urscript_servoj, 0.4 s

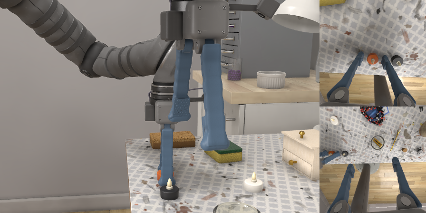R joints 77 16 -78 97 121 -123 97, 492 -1 190, 0 0 -100, 40 -92 0, 124. L joints 28 45 -46 115 94 -122 103, 419 246 18, 0 -1 -100, 18 -98 1, 60. Camera 517 -479 321, -15 97 -21, 99 15 0
servoj([1.3430, 0.2880, -1.3614, 1.6854, 2.1161, -2.1543, 1.6998]) # right
rq_move(0) # right
servoj([0.4871, 0.7897, -0.7943, 2.0103, 1.6441, -2.1380, 1.7896]) # left
rq_move(132) # left

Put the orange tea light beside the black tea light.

servoj([0.5476, 0.8185, -0.8130, 2.0531, 1.7358, -2.1856, 1.8603]) # left
